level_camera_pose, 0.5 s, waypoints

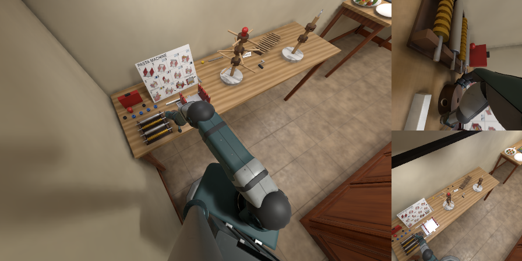R -165 875 544, 17 79 59, -96 0 28, 68, tips 15 4 125, 24 87 126, 6 87 126. Base. Camera 1737, 0 90 43, 100 0 0
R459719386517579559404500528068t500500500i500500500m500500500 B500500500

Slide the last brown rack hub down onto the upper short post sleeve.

R461712380516580558404498529050t500517499i499491499m500490499
